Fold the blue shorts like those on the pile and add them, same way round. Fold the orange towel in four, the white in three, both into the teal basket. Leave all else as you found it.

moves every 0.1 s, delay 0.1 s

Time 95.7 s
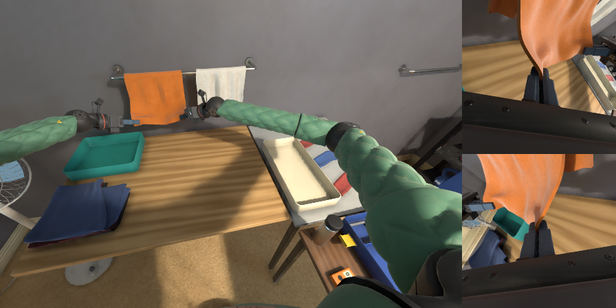C544 R441612437416546530550543575003e602589368 L392612427565546561576458450003e318564274

R507473477483500496500 L505474477482501497500
R507471478483500497500e495493504 L505471477483501497500e501474504
R506470478483499497500e495483506 L506469478483500497500
R506468479483499497500 L506467478483500497500
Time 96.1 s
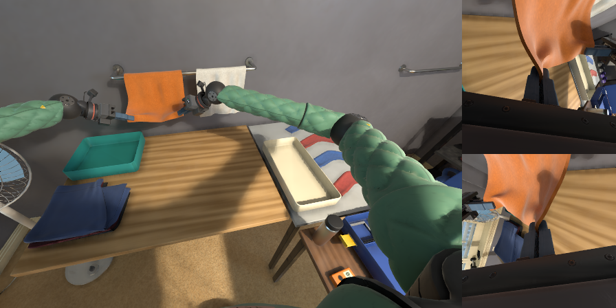C544 R443600428419557516553558562003e604581370 L394600418567557547574443463003e316551272

R506464479484500496500 L506465478483501496500
R505466479484500496500 L506466479483501496500
R505464481483500497500 L505465480483501496500
R505465481483500497500e489485506 L505465481484500496500
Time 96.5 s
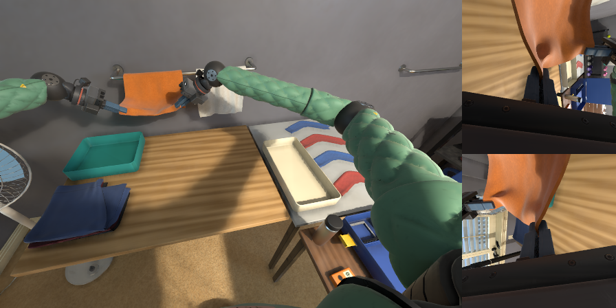C544 R445586419422563501556569546003e604572372 L395586409571563532570432479003e316543271

R505463481485500497500e489484506 L505463481485500497500
R505463482488499498500e490487505 L506462481487501498500
R505463483490499498500e490485505 L506461483489501498500
R505461484490500498500 L505461484490500497500
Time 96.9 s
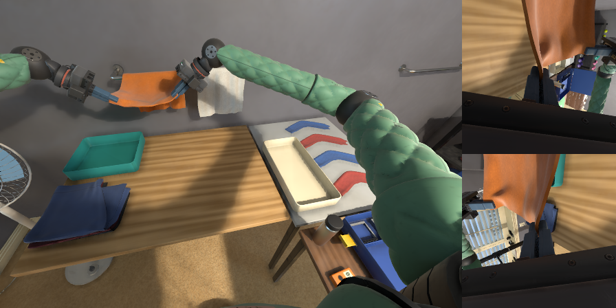C544 R446572412425565489559574534003e603566373 L397572402573565520567427492003e316537270

R504459485490500498500 L504461485491500498500e505485507
R504460485490500498500 L504460485491500498500e505484507
R504461485491500499500 L505460485490500498500e506486510
R505461486491500499500 L505460485490501498500e506488510
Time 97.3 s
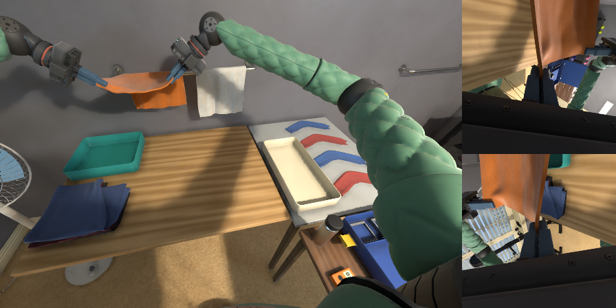C544 R448553405427565478561576521003e601556374 L398553395576565509565424505003e317529269

R505461485490500498500 L505460484491501498500e506488509
R504461484490500498500 L505460484491500498500e506488509
R504461483492500499500 L505462483492500498500e505489507
R505460482494500499500 L506461482493500498500e505488506
